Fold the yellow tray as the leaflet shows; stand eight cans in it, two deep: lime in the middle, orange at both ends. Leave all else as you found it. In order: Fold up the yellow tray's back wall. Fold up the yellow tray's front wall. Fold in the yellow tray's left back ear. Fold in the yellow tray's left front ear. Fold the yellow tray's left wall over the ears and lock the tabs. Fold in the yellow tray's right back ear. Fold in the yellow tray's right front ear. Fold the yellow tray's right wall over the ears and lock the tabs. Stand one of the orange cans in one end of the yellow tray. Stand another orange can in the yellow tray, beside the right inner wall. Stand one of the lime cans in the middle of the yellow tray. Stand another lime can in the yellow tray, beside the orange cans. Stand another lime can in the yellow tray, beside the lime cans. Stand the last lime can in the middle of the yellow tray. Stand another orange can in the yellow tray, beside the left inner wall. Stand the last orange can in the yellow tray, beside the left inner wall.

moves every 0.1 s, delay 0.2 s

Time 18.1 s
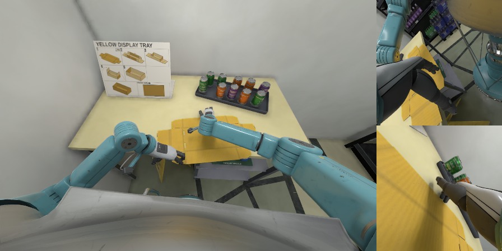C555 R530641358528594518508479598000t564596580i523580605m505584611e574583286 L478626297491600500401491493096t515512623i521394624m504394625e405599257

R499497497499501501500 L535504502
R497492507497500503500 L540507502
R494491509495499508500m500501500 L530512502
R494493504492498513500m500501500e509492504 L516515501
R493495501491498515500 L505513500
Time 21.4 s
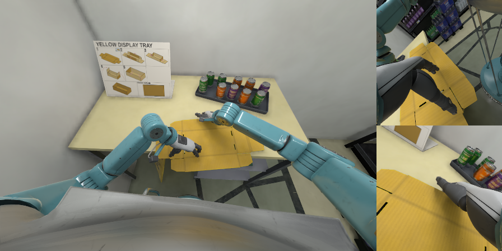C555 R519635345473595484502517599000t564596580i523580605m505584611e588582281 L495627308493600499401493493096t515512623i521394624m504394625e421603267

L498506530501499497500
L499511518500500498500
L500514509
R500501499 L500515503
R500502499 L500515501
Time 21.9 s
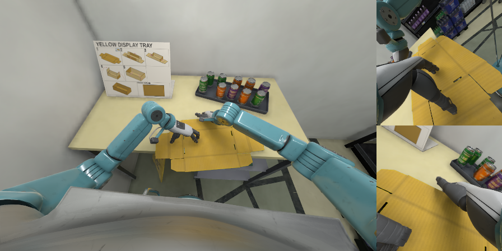C555 R519635345473595484502517599000t564596580i523580605m505584611e588582281 L494630323498600499400498492096t515512623i521394624m504394625e424600275

R500501499 L499517499
R499500499 L499519499
Ri500498499 L498516499m499499501
Ri500497498
Ri500496498
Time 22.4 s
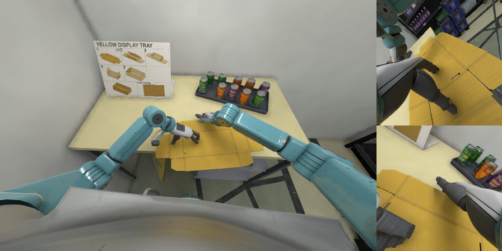C555 R519636345473595483502518598000t564596580i523583606m505584611e588582281 L495635325502600501400502492096t515512623i521394624m505394624e424601274

Lm498499502
Ri500495497
R500494497502498500500
R502489492504496500500 L498511498m498498502
R503486486505495500500
R503485482505494500500i501495498 Lm498498502
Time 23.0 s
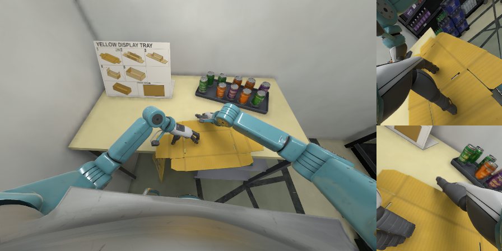C555 R519636344473595484502517598000t564596580i523582605m505584611e588582281 L495635325502600501400502493096t515512623i521394624m505394624e424601273

R502486480505493500500
R503489478506493500500i501494498 Lm497499502
R503493476506493501500
R503498474505493501500i500494498
R503502476505494501500i500494498 Lt502501500
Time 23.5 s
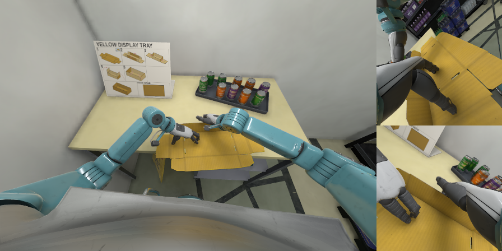C555 R521629336475596490492509599000t564596580i523582605m505584611e597582276 L495635324503600501400503493096t515511623i521394624m505393625e423601273

R503505478504494500500 Lt502502500m496501501
R502501488502497500500
R501493502499501500500 Lm495502501
R501481514501501499500i500497500e500490512
R503471522508497498500i499498500e504486513 Lt502502500
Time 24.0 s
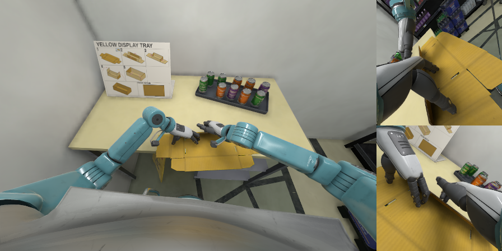C555 R522629327475597495483500598000t564596580i524578603m505585611e603582269 L495635324503600501400503493096t514512623i521394624m505392625e423601274

R505469516514495498500i500502501e510488503 Lm496503502
R508474501517495499500i500504502
R508481484518496500500 Lt502501500m498504502
R509487471518498500500i500503501 Lm498505502
R508491468516499501500 Lm499506502
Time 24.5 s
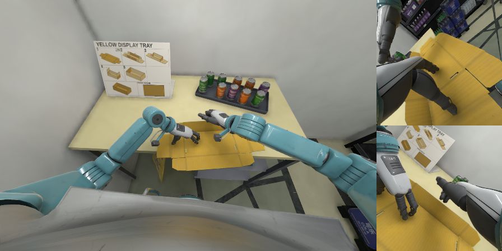C555 R524616333476597510478484596000t564596580i523578604m505584611e606578270 L495635324503600501400503493096t516513623i521394624m502391625e424601274

R506494471513499501500 Lm499507502
R504497481508499501500
R502499492503500500500 Lm500508502
R500500499
Lm500508502
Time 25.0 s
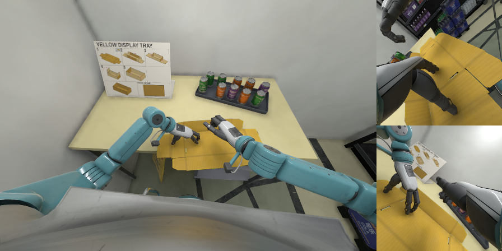C555 R528610320475591534476460589000t564596580i523581605m505584611e614580254 L495635325503600501400503493096t515513623i521394624m502391625e423601274

Lt501499500m500509502
hold
Lm500510502
R500501502 Lm501510502
Lt500498501m501511502
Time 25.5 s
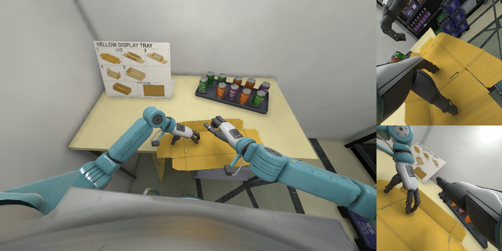C555 R528610319475590534476460588000t564596580i523581605m505584611e614580254 L495635325502600501400503493096t516514622i521394624m503391625e424601274

hold
R500500501 Lt500497501m501512503
hold
Lt500497501m501513503
Lt500496501
Rt511490505i500506504m500502501 Lm501514503
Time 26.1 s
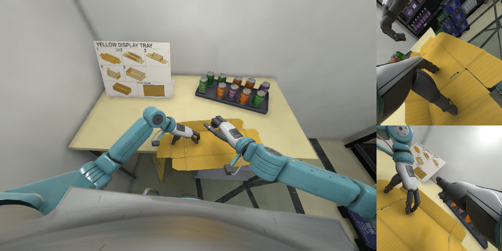C555 R528610319475591534476460588000t564596580i523581605m505584611e614580254 L495635325502600501400502492096t516513623i521394624m504391624e424601274

Rt519460521i499522508m500514503
Rt506424534i498534506m500524502 Lt500495501m501515503
Rt470399532i498538499m499534500
Rt439403510i499526495m499528495 Lt500495501m500516503
Rt445435495i499514495m500521494 Lt500495501
Rt466467488i500507497m500513495 Lt500494502m500516503
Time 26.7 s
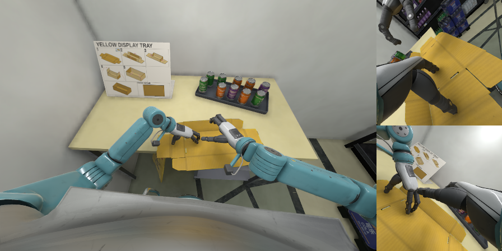C555 R528610319475590534476460588065t574530613i522614613m505607614e614580254 L495635325502600501400502492096t516512623i521394624m504391625e424601273

Rt486489492 Lm501517503
Rm500503499 Lt500494501
R499502499502500501500t498499498 Lm501517503
R496508491507499502500t499500497 Lm501518503
R493515482512498503500 Lt499497500
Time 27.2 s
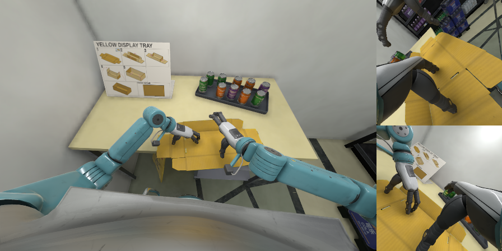C555 R528610319475591534476460588096t517464609i521630607m504630608e614580254 L495635325502600501400502492096t516511623i521394624m504392625e424601274

R490519476516498505500t499500499e495517462
R489521474518498506500e492517458 Lm501518503
R490521475518498506500 Lm501517502
R492522477518498505500
R496526481518500505500e485512473
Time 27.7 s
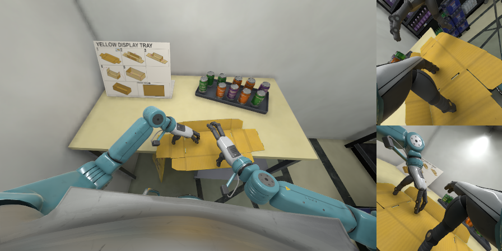C555 R524617311468579552478440577096t516464606i521630607m504630608e612587238 L495635325502600501400502492096t515509623i521394624m504394625e424601274

R498527486518501506500 Lt500498500m500514502
R500524495517501507500 Lm500513502
R501517505514500506500 Lt501498501m500512503
R500503515509500504500 Lm500511503
R499489519504500502500 Lm500510503
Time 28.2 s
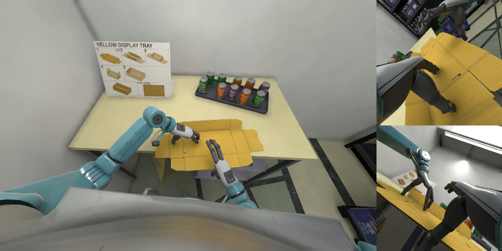C555 R522629303461555574485417554096t516464606i521630607m504630608e604594227 L495635325503600501400503492096t515509622i521394624m505397625e424601274

R500478515500502500500
R500471512497504499500 Lm502505502
R500469514493508498500 Lm503503502
R501470519490510496500t499501501 Lm503501502
R500476523487510495500 Lm504500501
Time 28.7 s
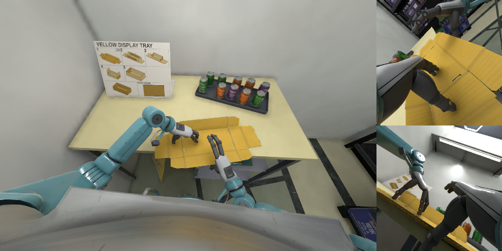C555 R522624308461550578489414549096t516463606i521630607m504630608e603595229 L495635326503600502400503491095t516508623i521394624m502401626e423601273

R499483526485508495500 Lm504499501
R498492526483504496500 Lm505498501
R497498526482501496500 Lm505498501
R497502525481499496500 Lm506497501
R497505524481499496500 Lm506496501
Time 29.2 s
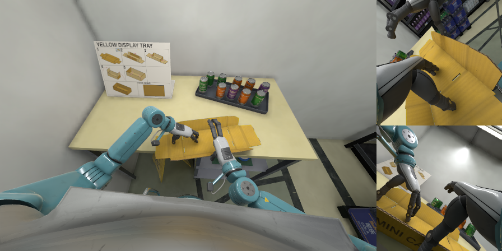C555 R522616319477570567492429570096t516463606i521630607m504630608e599598231 L495635326502600502400503491095t516507624i521394624m502399626e424601274

R497507523482499496500t499501501 Lm506496501
R496509523482499496500e493494541 Lm504497501
R496513522481499496500e492492540
R496515521481499496500 Lm502500501
R497518519481499496500t501500500
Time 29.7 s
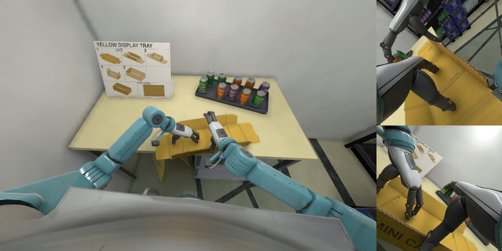C555 R521620329482590540487458590096t514464606i521630607m504630608e596596251 L495635325502600502400502491096t516507624i521394624m506393626e424601274

R498520518482499497500 Lm501503501
R498521515484499498500 Lm500504501
R500518509488500498500 Lm500505501
R507512497492502497500 Lm499506501
R513507486495504496500
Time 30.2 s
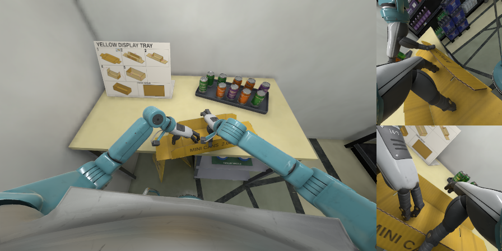C555 R520627337488599507485491598096t515464606i521630607m504630608e589592268 L495635325501600501400502492096t516508623i521394624m507390625e424601274

R514502480497505496500 Lm498507502
R511498478498504497500 Lm498507502
R507496478i498497502 Lm498508503
R505495482499500499500 Lm497508503
R502497490t499500500i498497502 Lm497509503
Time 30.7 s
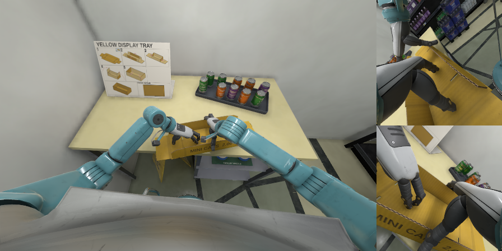C555 R525629331494600497492502600096t516464606i523632605m504630608e590592267 L495635325501600501400501492096t515508623i521394624m506390624e424601274

Ri498498502 Lm497509503
Ri499498502 Lt501499500m497510503
Rm499497501
Lm497511503
R500500500i500498501 Lt501498500m497511502
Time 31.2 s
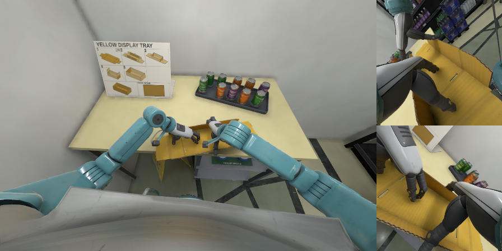C555 R526628326495600496492503600096t515464606i520630607m504632607e592593265 L495635324502600501400502493096t515508623i521394624m505391625e424601274

Ri500498501m500497502
Lm497511502
Lm497512502
Rt501500500 Lt502497501
hold
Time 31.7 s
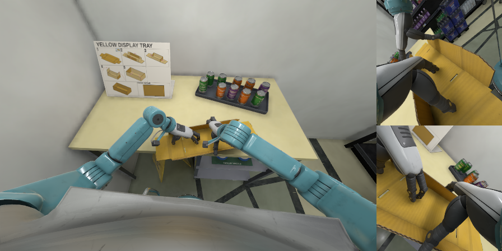C555 R526628326495600496492503600096t515464606i520629608m504631608e592592265 L495635324502600501400502493096t515509623i521394624m504392625e424601274

Ri501499500m500497501 Lt502497501m498512503
Lm498512503
Ri501500500 Lm498513503
hold
hold
Rm500497502 Lt503497501
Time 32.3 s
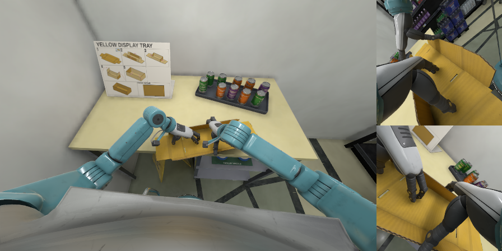C555 R526628326495600496492503600096t515464606i521629607m504631608e592592265 L495635324502600501400502494096t515510623i521394624m504392625e424601274

hold
Ri500501500 Lm498514503
hold
Rm500496501
Lm498514502
hold
hold
Rm500496502
Lm498514502
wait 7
Lm498515503
hold
Rm500495503
Lm498515502
hold
hold
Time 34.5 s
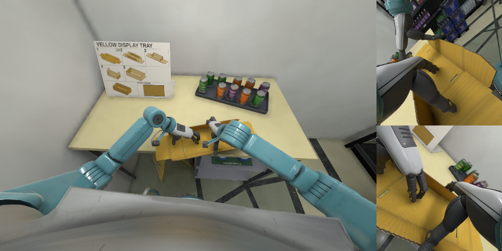C555 R526628326495600496492503600096t515464606i521630607m504631608e592592265 L496635324503600501400503494096t516510623i521394624m504393625e424601274

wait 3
Lt501497500
Rm499496501
hold
Rm499497501
R500501501
R498501505500497500500
R497500510500493500500
R496501513500491500500t499500500e503492510
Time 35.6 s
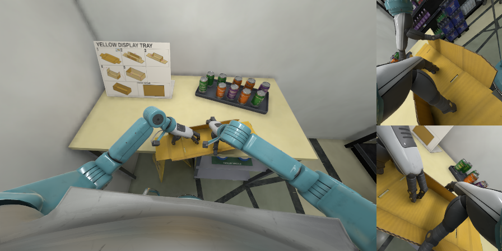C555 R526628326495600496491503600096t515464606i521630607m504630608e592592265 L496635324502600501400502493096t516509622i521394624m504394625e424601274

R497501513500492500500m501497502 Lm499512502
R498501509500495500500 Lt499497501
Rt497501501i500499500m502498501
R501502502501499500500t496501501 Lm501510503
Rm502499500 Lt498497501m501509503
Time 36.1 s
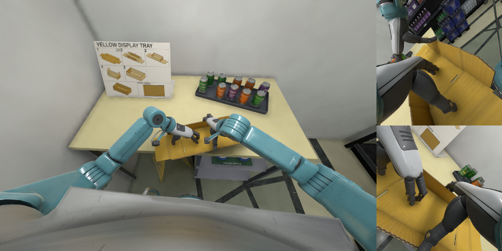C555 R524627331496600495480504598096t517463605i521630607m503629609e592590269 L495635325502600501400502492096t517509622i521394624m502396625e424601274

Rt496502501 Lt498497500m502509503
Rt495502501m501500500 Lm502508503
R501500499504500502500t495502502 Lt497498500m503508502
R501496494510500504500 Lm502507502
R503492490515500505500i499499500 L497508498m502507502
